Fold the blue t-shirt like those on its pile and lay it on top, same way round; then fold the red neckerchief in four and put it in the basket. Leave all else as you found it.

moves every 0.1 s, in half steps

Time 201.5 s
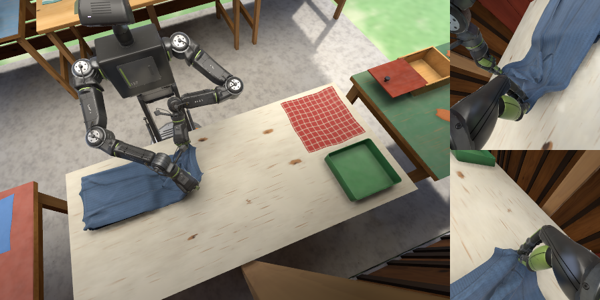C564 R455753329511598514576501435000t515537625i524549625m506550625r490543556l478542551e358704364 L437754382518598500507499600000t514455622i516441625m501447623r490457556l478459551e501713436

R479478494503500495500 L476478497499500496500
R474472491505502493500 L471472496500500494500
R471464490506502495500 L465466496499500493500
R464460488508500494500 L461462497498500491500
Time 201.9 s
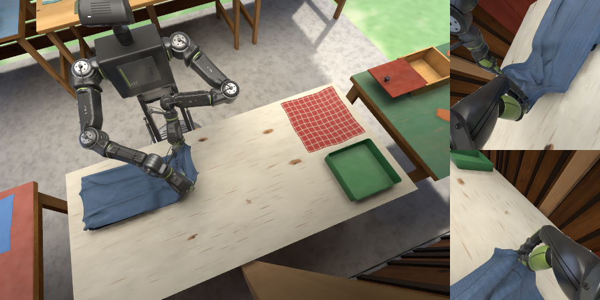C564 R450747327515597517575500434000t515537625i524549625m506550625r490543556l478542551e352702362 L431748381522597499507499600000t514455622i516441625m501447623r490457556l478459551e495711428

R461458488509500492500 L458458494498500491500
R460458487508502494500 L455458493499500490500e454468442
R460458487508502494500 L455460493499500490500e455444441
R460460487509502492500 L457460492498500491500e456428445
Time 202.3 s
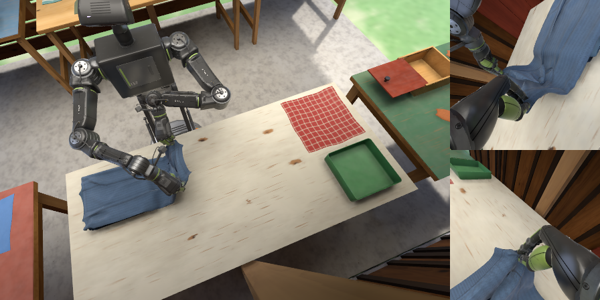C564 R441738325520595523575500433000t515537625i524549625m506550625r490543556l478542551e344700361 L422738379529596498507500600000t514455622i516441625m501447623r490457556l478459551e485704415

R461460485508502491500 L457458492499500493500e456420451
R461458488506502492500 L457458492499500493500e451418458
R460460487508502494500 L457460492501500492500e452418465
R460458487508500494500 L455460491499502493500
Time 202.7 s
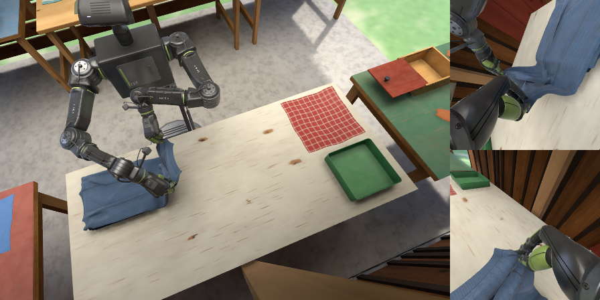C564 R433729321526592528573500432000t515537625i524549625m506549625r490543556l478542551e336698360 L413729377535593498507500600000t514455622i516441625m501447623r490457556l478459551e474686405

R460462487508500494500 L457460489499502493500e446416480
R460462487506502495500 L457460489499500493500e444398487
R458462488506502495500 L457458489498500494500e445412494
R460460490505502493500 L457462489499500496500e448448494
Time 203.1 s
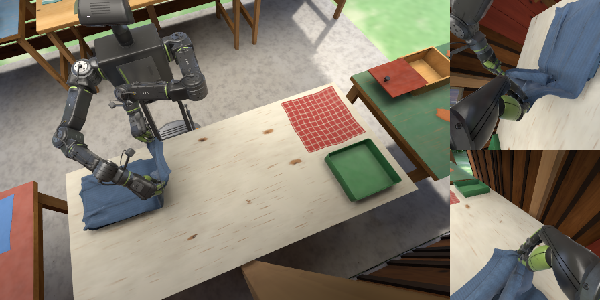C564 R424720318531589533573500432000t515537625i524549625m506549625r490543556l478542551e330696360 L403720374541591497508500600000t514455622i516441625m501447623r490457556l478459551e462668402

R460462487506502495500 L458462488499500496500e449450499
R460462487506500495500 L457462486499500496500e447446503
R458462488506500495500 L456462488499500496500e444460502
R457464486506502495500 L456462488500500494500e446468504
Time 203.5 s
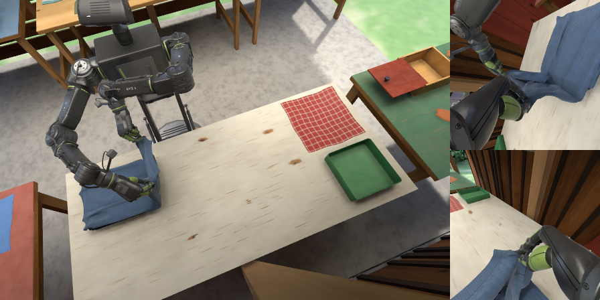C564 R415712315535586536572500431000t515537625i524548625m506549625r490543556l478542551e324693360 L394712371544590497508500600000t514455622i516441625m501447623r490457556l478459551e451658402

R458466488506502495500 L456462488499500493500e444458511
R461466488503502495500 L460466490e449462511
R465468490503502495500 L465470490497500497500
R471474493505500496500 L471474490499500496500
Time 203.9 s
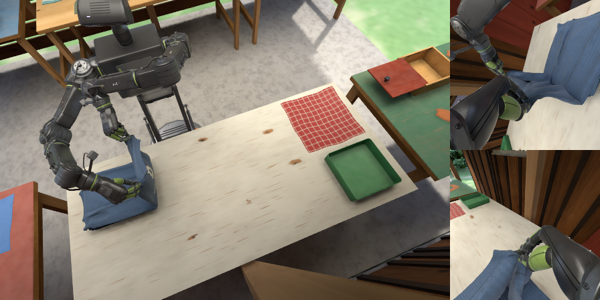C564 R407704312539583539571499430000t515537625i524548625m506549625r490543556l478542551e320691361 L385704368548588497507500600000t514455622i516441625m501447623r490457556l478459551e439651404

R476482494503500497500 L475480492
R483486496 L481486496499502498500e477490507
R489488499502500499500 L489490499e481484508
L496494501
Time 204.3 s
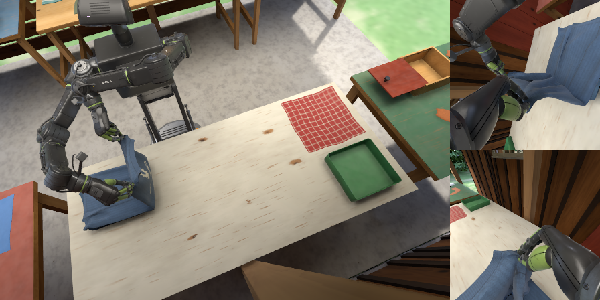C564 R402701311540582541571500430000t515537625i524548625m506549625r490543556l478542551e319690361 L380701366550587496508500600000t514455622i516441625m501447623r490457556l478459551e434648405

R498498501
hold
hold
hold
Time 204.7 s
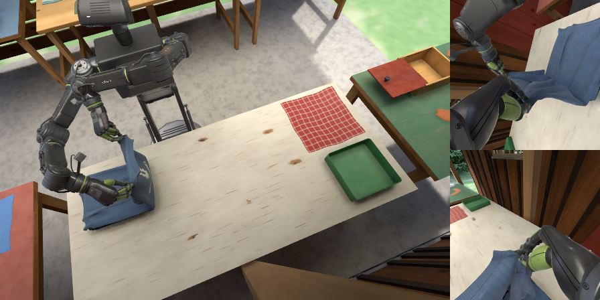C564 R402700310540582541571500430000t515537625i524548625m506549625r490543556l478542551e319689361 L380700366549587496508500600000t514455622i516441625m501447623r490457556l478459551e434648406

L501500504
R504500505 L502500506
R505500506 L504500505
R504500505 L504500505
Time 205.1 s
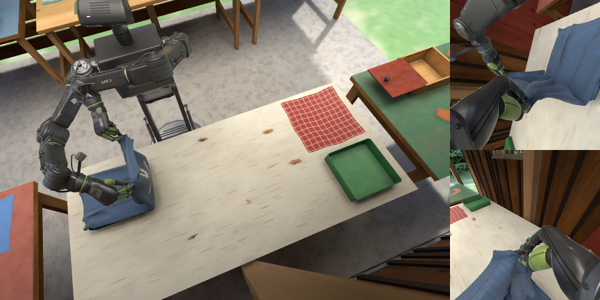C564 R402700311540582541571500430000t515537625i524548625m506549625r490543556l478542551e319689361 L380700366549587496508500600000t514455622i516441625m501447623r490457556l478459551e434648406

hold
hold
hold
R503500503
R504500505 L504500505 B500499500
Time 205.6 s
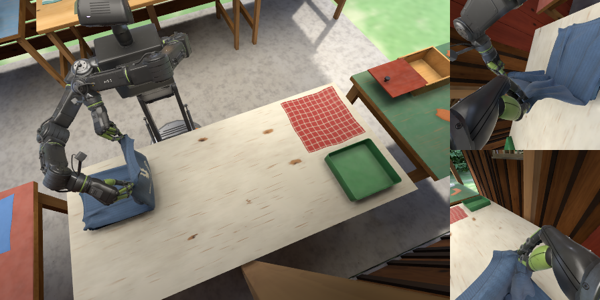C564 R403700311540582541571500430000t515537625i524548625m506549625r490543556l478542551e319689361 L380700367549587496508500600000t514455622i516441625m501447623r490457556l478459551e434648406

R505500503 L507500505 B500498500
R505500503 L507500505 B500497500
R507500505 L507502505 B500496500
R509500508 L508502506 B500496500
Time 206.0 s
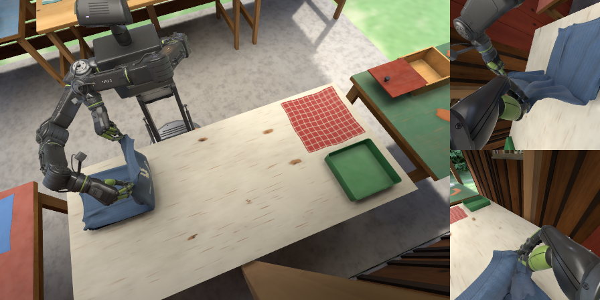C564 R402700311540582541571500430000t515537625i524548625m506549625r490543556l478542551e318690360 L380700367549587496508500600000t514455622i516441625m501447623r490457556l478459551e434648405

R511500507 L510500505 B500495500
R514500507 L512500508 B500494500
R514500507 L514500507 B500493500
R514500507 L514500507 B500493500
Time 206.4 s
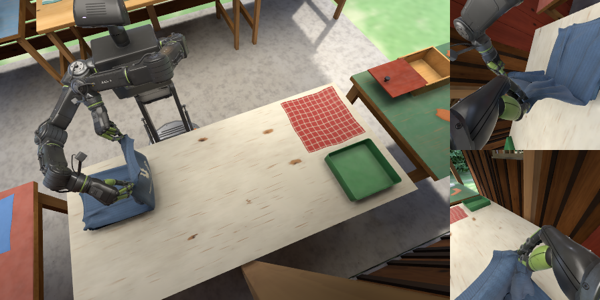C564 R402700311540582541571500430000t515537625i524548625m506549625r490543556l478542551e317690359 L380700366549587496508500600000t514455622i516441625m501447623r490457556l478459551e434647404

R516500507 L515500508 B500492500
R518498509 L518500509 B500492500
R519498510 L519502510 B500491500
R522500510 L520502512 B500490500
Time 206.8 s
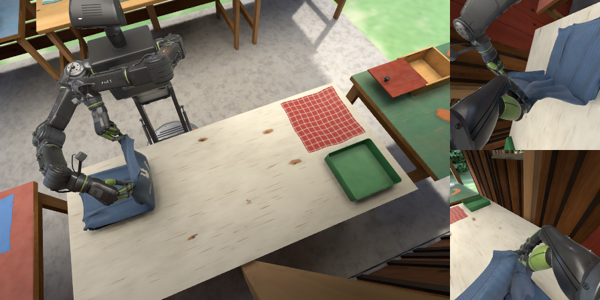C564 R403700311540582541571500430000t515537625i524548625m506549625r490543556l478542551e315690357 L381700367549587496508500600000t514455622i516441625m501447623r490457556l478459551e434647403

R522500510 L522500510 B499489500
R521500509 L521500509502498499500 B499489500
R522500510e509492498 L522500510 B500488500
R523500512 L523500512 B500488500
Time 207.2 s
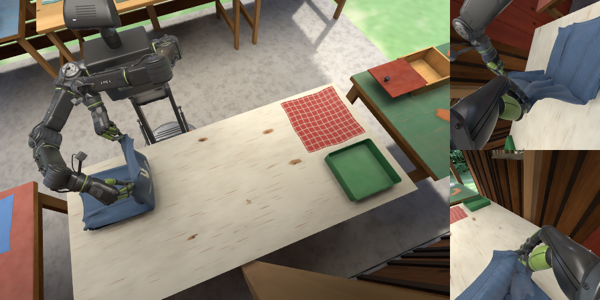C564 R403700311540582541571500430000t515537625i524548625m506549625r490543556l478542551e313689355 L380700367550587497507500600000t514455622i516441625m501447623r490457556l478459551e434647402

R525500511 L526502512 B500487500
R529500512 L527500514 B500486500
R529500512 L527500514 B500486500
R526500512 L526500512 B500486500
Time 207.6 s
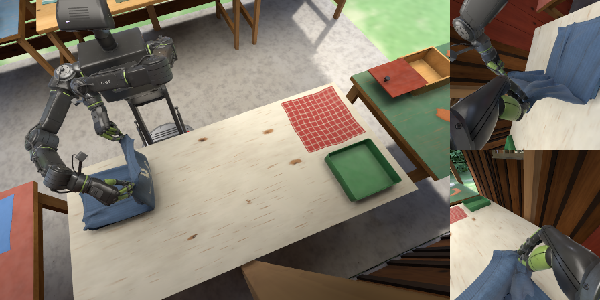C564 R403700311540582541571500430000t515537625i524548625m506549625r490543556l478542551e311689353 L381700367550587497507500600000t514455622i516441625m501447623r490457556l478459551e434646401

R529500512 L529500512e527492511 B500485500
R530500514 L530502514 B500484500
R529500512 L530502514 B499484500
R530498514 L530500514 B499484500
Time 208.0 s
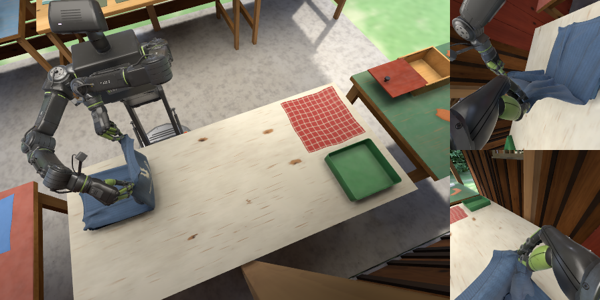C564 R403700311540582541571500430000t515537625i524548625m506549625r490543556l478542551e308688350 L381700367550587497507500600000t514455622i516441625m501447623r490457556l478459551e434645401

R530500514 L530500514 B500484500
R533500514 L532500513 B500484500
R533502511 L532502513 B500484500
R533500514 L531500515 B500483500
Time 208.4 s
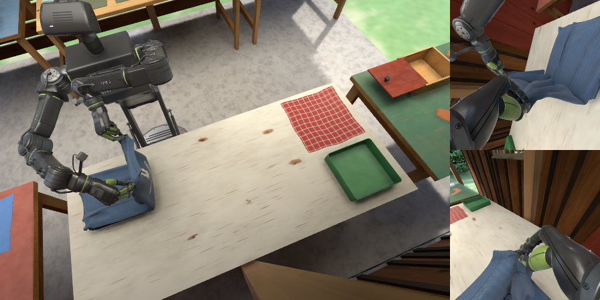C564 R403700311540582541571500430000t515537625i524548625m506549625r490543556l478542551e306688348 L381700367550587497507500600000t514455622i516441625m501447623r490457556l478459551e434645401

R531498515 L531500515 B500482500
R530500514 L533500514 B500483500
R532502513 L533500514 B500483500
R536500514 L533500514 B499483500
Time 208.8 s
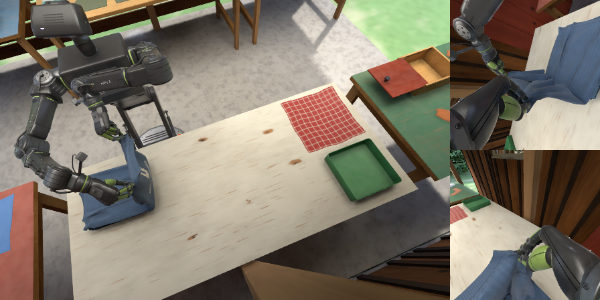C564 R403700311540582541571500430000t515537625i524548625m506549625r490543556l478542551e304688345 L381700367550587497507500600000t514455622i516441625m501447623r490457556l478459551e434646401

R533500514e524490501 L533502514 B499483500
R531500515e523492502 L531502515 B500482500
R530500514e523492502 L531500515 B500482500
R532502513 L532502513 B500483500
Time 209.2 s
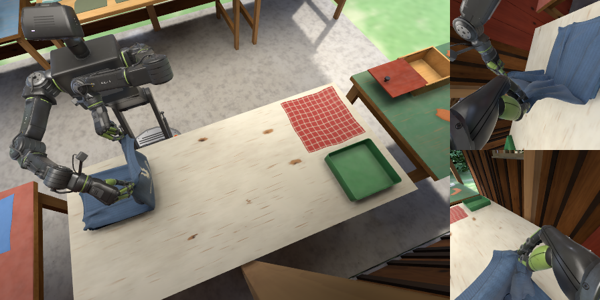C564 R403701311540582541571500430000t515537625i524548625m506549625r490543556l478542551e302686343 L381700367550587497507500600000t514455622i516441625m501447623r490457556l478459551e434646402

R532498513 L530500514 B500483500
R534500516 L531500515 B500483500
R529502512 L530500514 B499484500
R529500512 L529500512 B499484500
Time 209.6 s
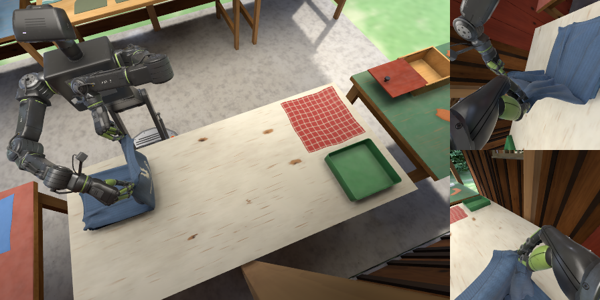C564 R403701311540582541571500430000t515537625i524548625m506549625r490543556l478542551e301685341 L381700367550587497507500600000t514455622i516441625m501447623r490457556l478459551e434648404

R530498514 L530500514e529500525 B500484500
R529500512 L529502512e530500527 B500484500
R527502511 L527502511 B500485500
R527500511 L527500514 B500485500
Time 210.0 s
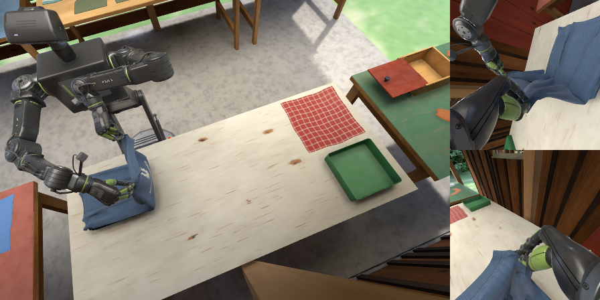C564 R403701311540582541571500430000t515537625i524548625m506549625r490543556l478542551e300684340 L381700367550587497507500600000t514455622i516441625m501447623r490457556l478459551e434648407

R526498512 L526498512 B500485500
R526500512 L525500511 B500486500
R523500512 L523502512 B500487500
R523500512 L523502512 B500487500
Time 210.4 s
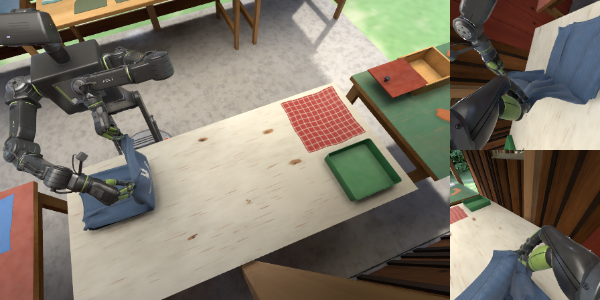C564 R403700311540582541571500430000t515537625i524548625m506549625r490543556l478542551e300683340 L381700367550587497507500600000t514455622i516441625m501447623r490457556l478459551e433650410

R522500510 L522500510 B499487500
R521500509 L521500509 B499488500
R518500509 L519500510 B500489500
R519500510 L519502510 B500489500
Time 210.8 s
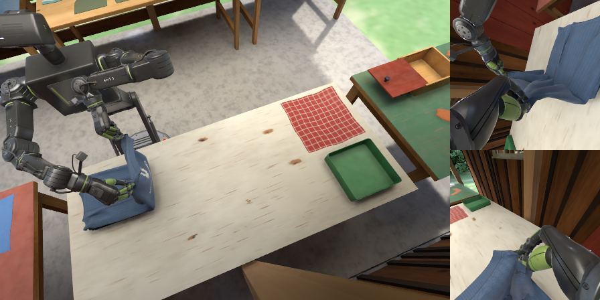C564 R403700311540582541571500430000t515537625i524548625m506549625r490543556l478542551e299683340 L381700367550587497507500600000t514455622i516441625m501447623r490457556l478459551e432652413

R519500507 L518502509 B500490501
R516500507 L515500508 B500491500
R515500508 L515500508 B500491500
R514500507 L515500508 B500492500
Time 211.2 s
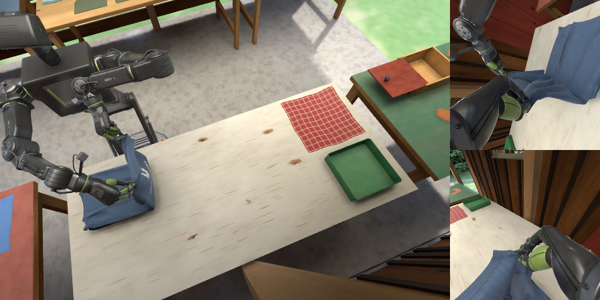C564 R403700311540582541571500430000t515537625i524548625m506549625r490543556l478542551e300682341 L381700367550587497507500600000t514455622i516441625m501447623r490457556l478459551e432653416

R511498507 L511500507 B500493500
R510500505 L511500507 B500494500
R509500508 L510502505 B500494500
R507500505 L507500505 B500495500
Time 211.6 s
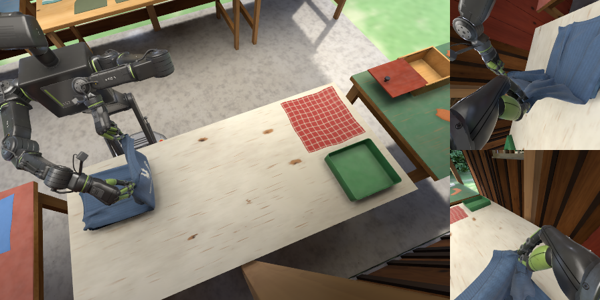C564 R403700311540582541571500430000t515537625i524548625m506549625r490543556l478542551e300681341 L381700367550587497507500600000t514455622i516441625m501447623r490457556l478459551e431655418

R505500503 L504500505 B500495500
R504500505 L504500505 B500496500
R504500505 L503500503
L501500504 B500499500
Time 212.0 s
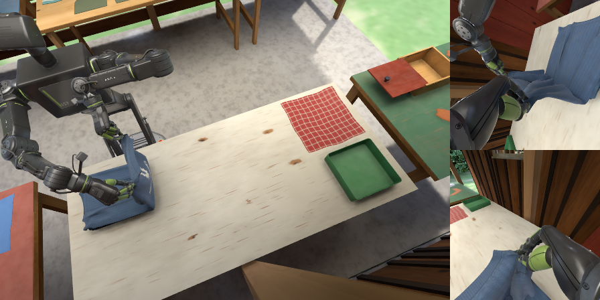C564 R403700311540582541571500430000t515537625i524548625m506549625r490543556l478542551e300681341 L381700367550587497507500600000t514455622i516441625m501447623r490457556l478459551e431655419

L501502504
hold
hold
L498500501
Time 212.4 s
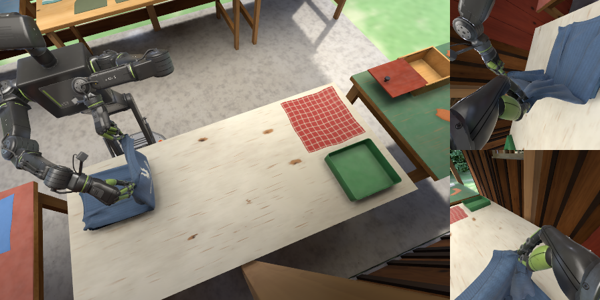C564 R403700311540582541571500430000t515537625i524548625m506549625r490543556l478542551e300681341 L381700367550587497507500600000t514455622i516441625m501447623r490457556l478459551e431656420

hold
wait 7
R493502501 L492504499
R486504499 L486506499
R479508494e477498488 L481508496
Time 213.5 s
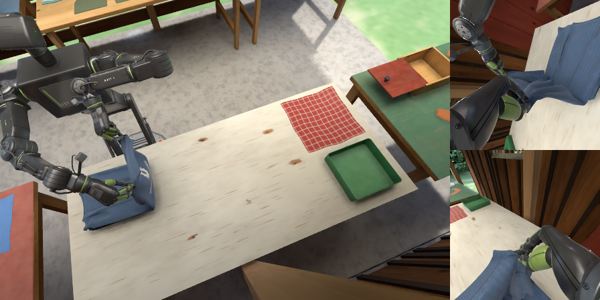C564 R402701310540582541571500430000t515537625i524548625m506549625r490543556l478542551e298682340 L380701366550587497507500600000t514455622i516441625m501447623r490457556l478459551e430655418

R476510494 L475510492
R471510490 L469512492
R465514490 L465514490
R461518488 L461518488
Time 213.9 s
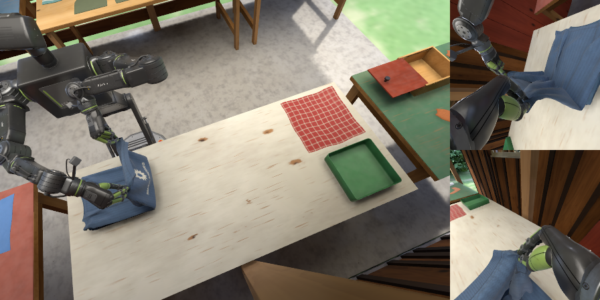C564 R395704308540582540571500430000t515537625i524548625m506549625r490543556l478542551e292683337 L373704364550587497507499600000t514455622i516441625m501447623r490457556l478459551e426655411

R457520486 L457522486
R453522485 L454524486
R452524483 L452526486
R453526485 L452526486e455498449
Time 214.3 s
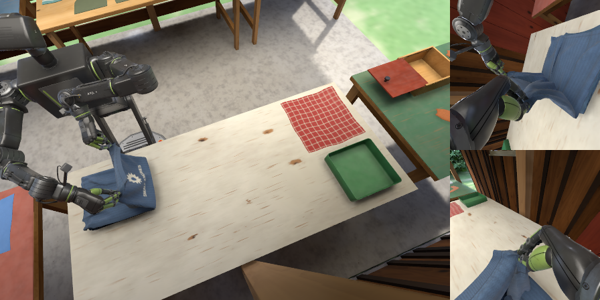C564 R386709304540582541571500430000t515537625i524548625m506549625r490543556l478542551e282688334 L363709360550587497507500600000t514455622i516441625m501447623r490457556l478459551e417655399

R454528486 L453528488e457498455
R454528486 L454528486e454492461
R456530485 L454530486e449486464
R456528485 L457528486e452492468
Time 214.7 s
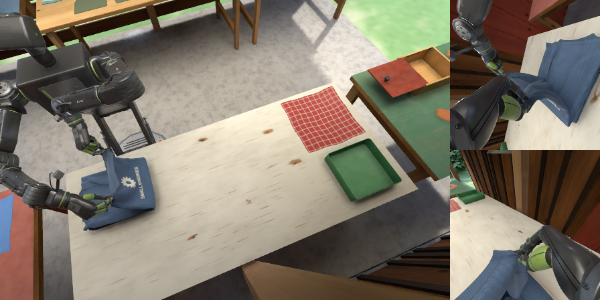C564 R376715301540582541571500430000t515537625i524548625m506549625r490543556l478542551e273692332 L354715357550586497507500600000t514455622i516441625m501447623r490457556l478459551e407653390

R457530486 L457532486
R460532487 L458534488
R460534487 L458534488
R458536488 L460534487
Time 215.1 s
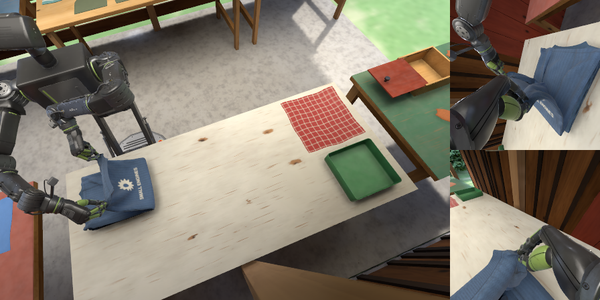C564 R367722297540582541571500430000t515537625i524548625m506549625r490543556l478542551e266697332 L345722354550586497507499600000t514455622i516441625m501447623r490457556l478459551e397656383

R458536488 L460536487
R460536487 L460538490
R461536488 L463538490
R461538488 L461538488
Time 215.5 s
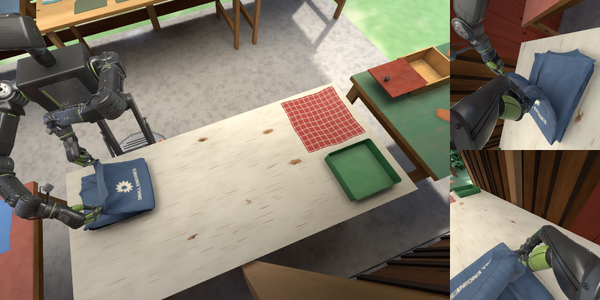C564 R358730294540582541571500430000t515537625i524548625m506549625r490543556l478542551e259702333 L336730350550587497507499600000t514455622i516441625m501447623r490457556l478459551e387662377

R463538487 L461538488e463536478
R463538487 L464540488e469554479
R464540488 L464542488e469562482
R464540488 L464540488e474564485
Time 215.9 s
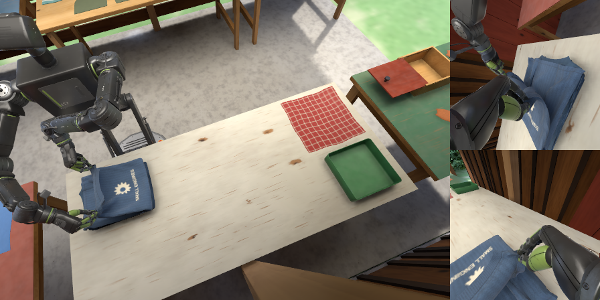C564 R350739291540582541571500430000t515537625i524548625m506549625r490543556l478542551e254706334 L328739347550587497507499600000t514455622i516441625m501447623r490457556l478459551e380672372

R463540490 L464540491e470564489
R464538488 L465538490497502500500e471560490
R465542490 L465542490e471566496
R468536490 L468538490e473562499
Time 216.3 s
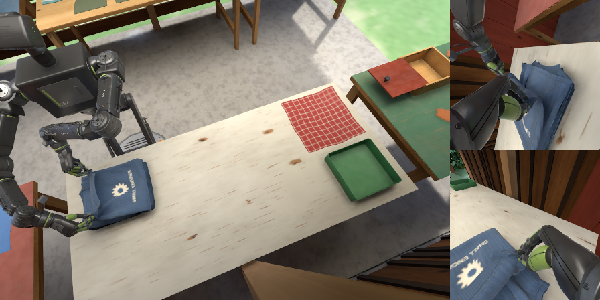C564 R342747288541582541571500430000t515538624i523548625m506549624r490543556l478542551e250710336 L320747344550586496508500600000t514455622i516441625m501447623r490457556l478459551e373686370

R469540492 L471540493500500500500e474554501
R474536494i494482491 L474536494e477554504
R478524492 L476528494e481546506
R481526496 L481524496e482542507
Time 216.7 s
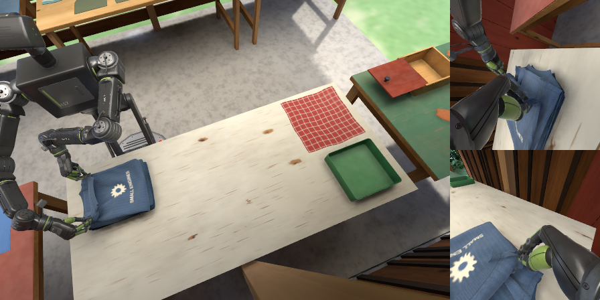C564 R337754286541582541572500430000t515538624i524548625m506549624r490543556l478542551e247713337 L314754342550586497507500600000t514455622i516441625m501447623r490457556l478459551e368698371

R485524497 L485522497e487532506
R487516498 L489518499e491524505
R492512499 L492512499e494520505
L496506501
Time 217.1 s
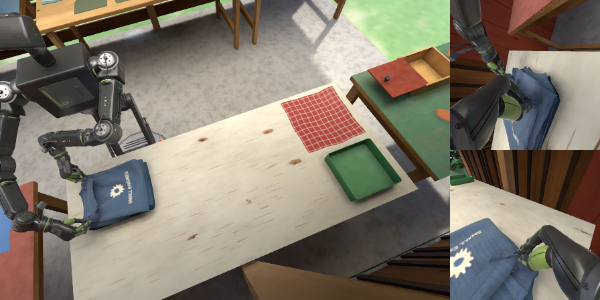C564 R334758285541582541572500430000t515538624i524548625m506549624r490543556l478542551e247715338 L312758342550586496508500600000t514455622i516441625m501447623r490457556l478459551e365704372

hold
hold
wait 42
R498502501
R496506498 L496506501
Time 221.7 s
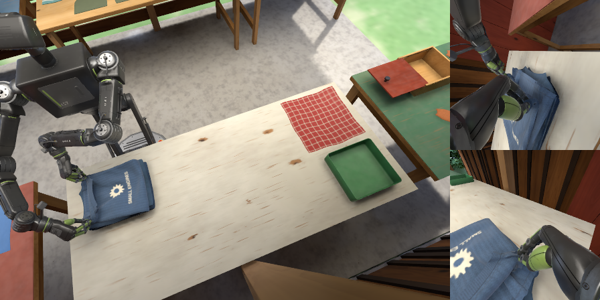C564 R334758285541582541572500430000t515538624i524548625m506549624r490543556l478542551e247715338 L312758342550587496508500600000t514455622i516441625m501447623r490457556l478459551e365704372

R493510498502500499500 L492512499499500498500e488518505
R493512498503500497500 L490514501499500496500e485526507
R490512498503500497500 L491512502e487522506
R490512498503500497500 L491512502500500497500e490520506
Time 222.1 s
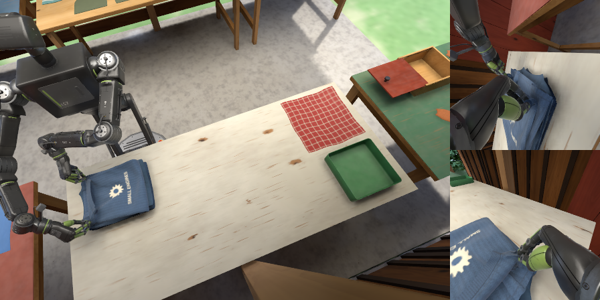C564 R332760284542580542571500430000t515538624i524548625m506549624r490543556l478542551e247716339 L310760341552586496508500600000t514455622i516441625m501447623r490457556l478459551e363708373

R493512498503500497500 L493512501e488520508
R496508498 L494508502499500498500
L498502501
hold
